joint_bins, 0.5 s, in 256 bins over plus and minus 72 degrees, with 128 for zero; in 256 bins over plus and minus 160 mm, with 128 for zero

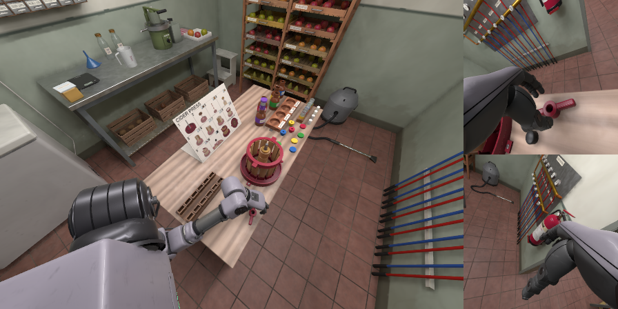R joints 32 93 125 89 -85 35, 423 -451 501, 0 0 -100, 100 0 0, 96, tips 15 -12 123, 26 105 124, 5 106 125, -16 106 122, -40 102 103. L joints -14 -2 128 15 -82 -27, 372 216 54, 0 0 -100, -88 48 1, 52, tips 15 -13 124, 24 -80 125, 5 -80 125, -11 -40 66, -27 -37 60. Torso joints 785. Base. Head 65 54. Camera 190 66 789, 24 53 -81, 91 -42 0

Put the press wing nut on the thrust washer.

128 127 128 128 127 128 255 128 128 128 128 128 128 128 128 128 128 128 128 128 128 128 126 128 126 129 132 126 125 128 125 128 128 131 128 128 131 128 128 128 128 128 128 128 128 128 128 128 128 128
